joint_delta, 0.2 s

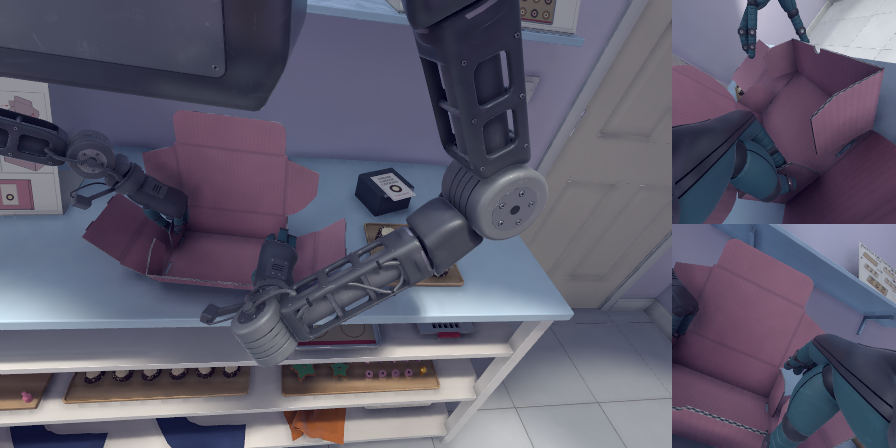R joints 4 37 -110 97 -77 -97 135, 141 -118 89, 60 15 -79, 80 -12 59, 96, tips 15 -12 123, 21 104 125, 4 106 125, -12 107 122. L joints 5 49 -68 108 -146 26 141, 251 103 51, 25 0 -97, 0 100 0, 0, tips 15 -39 124, 17 -51 125, 6 -45 62, -10 -43 56. Torso joints 719. Base. Camera -351 -196 624, 77 -6 -64, 3 -99 13

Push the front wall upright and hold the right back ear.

R511513512521545538500500t500500500i500502500m500501500r500500500 L502497497492503499497500t504478491i504522489m500500500r500500500 B500500500
